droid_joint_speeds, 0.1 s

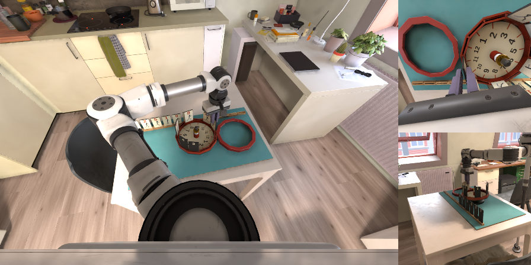R joints -47 91 92 111 90 88 91, 700 -72 890, 0 0 -100, -41 91 0, 10. Torso joints 639. Base. Head 0 54. Camera 243 0 1420, 59 0 -81, 0 -100 0

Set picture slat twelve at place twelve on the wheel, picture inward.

[-0.01, 0.09, -0.12, 0.00, -0.12, 0.08, 0.01, 0.63, 0.001, 0.000, 0.000, 0.00, 0.00, 0.00]
